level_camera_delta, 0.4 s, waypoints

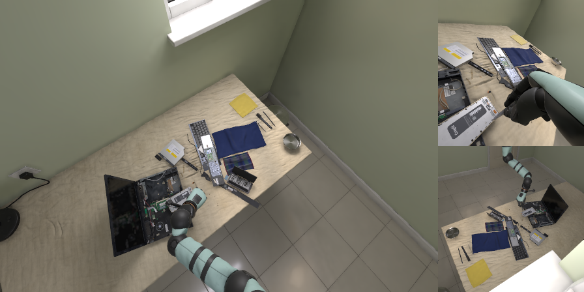R -128 905 94, -20 98 2, 57 10 81, 0, tips 15 39 124, 21 53 126, 5 53 125, -12 43 55, -28 40 51. Base. Camera 1777, 0 93 38, 100 0 0

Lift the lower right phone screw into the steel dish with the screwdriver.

R500507500t502513496i499489496m500497499r500500500l500500500 B500500500
